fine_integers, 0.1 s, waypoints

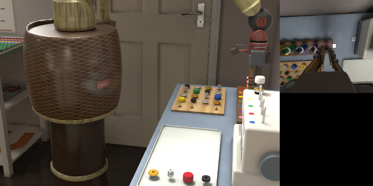R 594 406 117, 2 0 -100, 56 -83 1, 13. Base. Camera 1300 -800 608, -70 63 -34, 67 74 -1
59386,40634,11717,30005,9189,257,1318,0,0,0

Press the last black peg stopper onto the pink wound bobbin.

59267,40498,11716,30065,9198,195,2534,42,121,-1
